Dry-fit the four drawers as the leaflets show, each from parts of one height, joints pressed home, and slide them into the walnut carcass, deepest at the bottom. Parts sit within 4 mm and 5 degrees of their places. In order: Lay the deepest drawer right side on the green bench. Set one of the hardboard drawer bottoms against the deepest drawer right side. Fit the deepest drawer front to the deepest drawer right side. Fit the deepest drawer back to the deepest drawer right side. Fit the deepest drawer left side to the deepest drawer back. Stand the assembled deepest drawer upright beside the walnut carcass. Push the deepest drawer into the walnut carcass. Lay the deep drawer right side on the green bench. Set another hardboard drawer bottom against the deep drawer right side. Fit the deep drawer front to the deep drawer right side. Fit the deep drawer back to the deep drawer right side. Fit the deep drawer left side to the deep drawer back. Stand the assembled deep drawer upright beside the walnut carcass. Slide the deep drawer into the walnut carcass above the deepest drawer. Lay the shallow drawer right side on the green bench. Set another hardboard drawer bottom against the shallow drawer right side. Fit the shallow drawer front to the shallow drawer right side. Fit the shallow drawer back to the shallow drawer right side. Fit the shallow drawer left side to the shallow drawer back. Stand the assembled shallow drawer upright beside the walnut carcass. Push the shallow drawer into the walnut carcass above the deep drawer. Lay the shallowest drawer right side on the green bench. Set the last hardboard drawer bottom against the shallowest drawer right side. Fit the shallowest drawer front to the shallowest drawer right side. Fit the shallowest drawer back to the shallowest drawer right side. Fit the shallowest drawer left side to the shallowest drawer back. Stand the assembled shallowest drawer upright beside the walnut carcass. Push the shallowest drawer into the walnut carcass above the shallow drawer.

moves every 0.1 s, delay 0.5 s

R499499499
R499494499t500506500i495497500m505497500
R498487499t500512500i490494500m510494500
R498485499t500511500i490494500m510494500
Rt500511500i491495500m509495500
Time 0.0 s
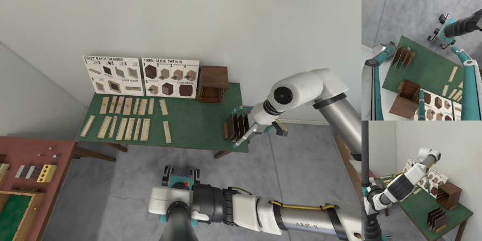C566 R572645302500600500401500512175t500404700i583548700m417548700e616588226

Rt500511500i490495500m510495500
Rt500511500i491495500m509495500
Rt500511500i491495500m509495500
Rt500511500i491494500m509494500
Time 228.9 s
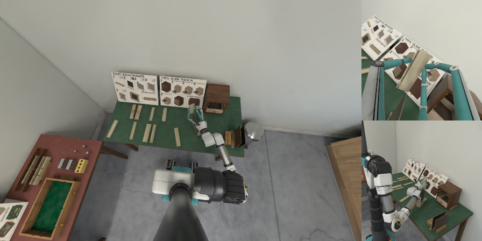C566 R525733381468502595595498532032t500462699i506513695m492513695e591742234

R515500504500503500500e498501496
R514500504500503500500i497476494m503478495e498501496
R513500504500503501500e499501497
Re500500498
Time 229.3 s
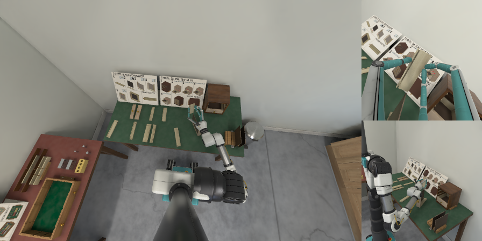C566 R526733381469502595595498531031t500462699i506512694m492512695e591742233

R504499501
hold
hold
hold
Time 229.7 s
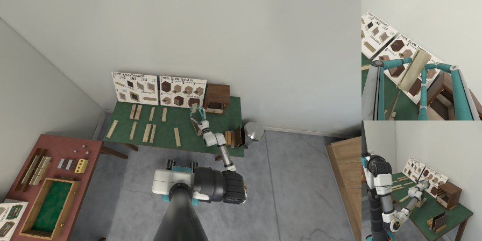C566 R531734383472502596596499528031t500462699i506512694m492512695e590743233

R499500496500500499500i498476494m502478495
R500501494499499499500e504497494
R501502493e504497493
R501504493e504497493
R501506494e503498493
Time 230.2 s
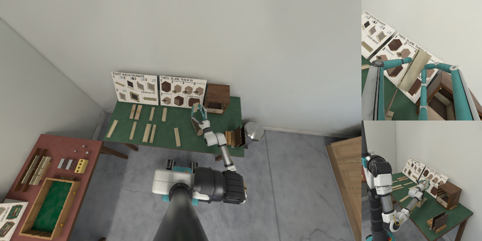C566 R533734383473502596596500527031t500462699i506512694m492512695e589743232

R501508495i499475494m501478495e503498494
R500511496e502498494
R500513496e503498495
R499516497e502498496
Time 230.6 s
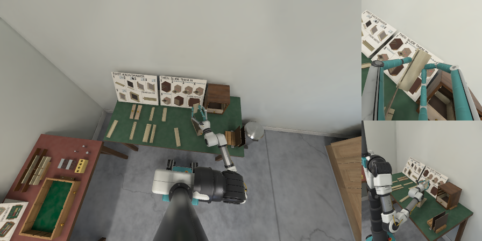C566 R533735382472503596596499528031t500462699i506512694m492512695e590742231

R499518497e503498497
R499519497e504498498
R499518497e505498499
R500512498e505498500
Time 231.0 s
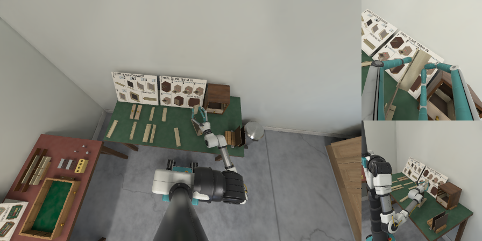C566 R534738380472503596596499528031t500462699i506512694m492512695e589742229

Ri499476495m500478495
hold
hold
hold
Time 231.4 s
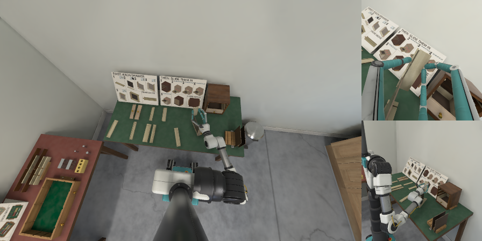C566 R534744380472503596596499528031t500461699i506512694m492512695e590742228

Rt500525495i496488497m504489497
Rt500508499i500494499m500494499
Rt500499500i501500500m499500500
Rt500498500
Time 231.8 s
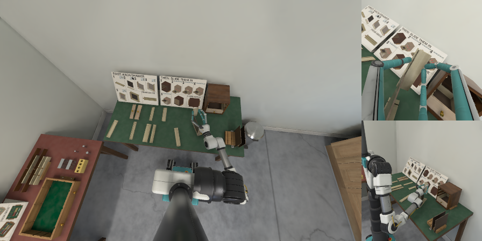C566 R534746380472503596596499528031t500461699i506512694m492511695e590742228

Rt500498500i502501500m497501500
Rt500498500i502501500m497501500
Rt500495500i508503501m492503501
Rt500490500i522508503m479508503
Rt500492501i524508504m477508504
